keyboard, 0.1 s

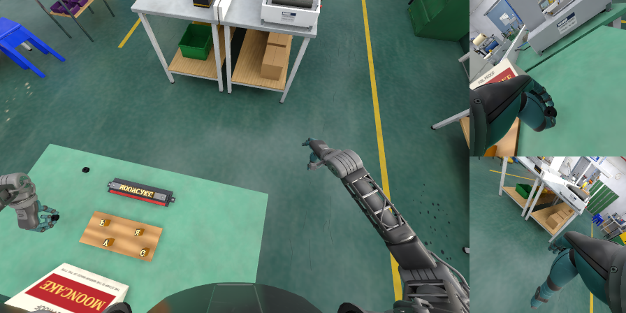R 330 666 263, 0 100 0, 0 0 100, 96, tips 15 -12 123, 21 106 124, 4 106 125, -13 107 122. L -779 718 -3, -1 100 0, 6 0 100, 20, tips 14 -28 124, 25 -62 126, 6 -63 125, -10 -41 59. Camera 1566, 0 93 36, 100 0 0

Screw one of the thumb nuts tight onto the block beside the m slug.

L> d14 r10 w9 q4 x15
